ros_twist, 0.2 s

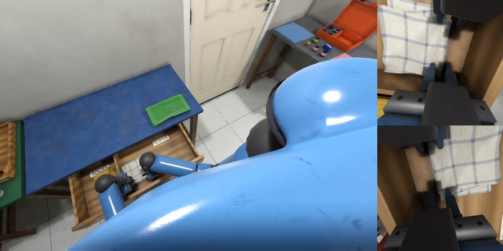R 316 83 687, 0 17 -98, 100 0 0, 26. L 316 194 688, 1 -17 -99, -100 0 -1, 26. Base. Camera 86 -32 1543, 41 -23 -88, -50 -87 0

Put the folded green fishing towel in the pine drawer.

right_twist: {linear: {x: -0.023, y: -0.002, z: 0.107}, angular: {x: -0.01, y: -0.02, z: 0.00}}
right_gripper: {position: 0.026}
left_twist: {linear: {x: -0.020, y: -0.004, z: 0.115}, angular: {x: 0.00, y: 0.00, z: 0.00}}
left_gripper: {position: 0.026}
cmd_vel: {linear: {x: 0.000, y: 0.000}, angular: {z: 0.00}}
